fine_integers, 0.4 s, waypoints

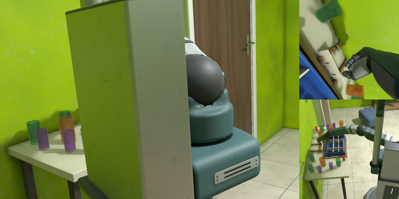R 247 798 92, 46 23 -86, -33 94 7, 13, tips 15 33 125, 21 60 126, 5 60 125. Base. Camera -342 -486 411, 51 83 -22, 84 -53 -8
24704,79820,9226,-4198,25887,2106,1278,1457,3256,12465,2085,6018,12564,455,6049,12531,0,0,0

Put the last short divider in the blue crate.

24891,79879,4367,-4060,25993,2102,1396,1455,3268,12464,2087,6011,12564,457,6041,12533,6,0,-2
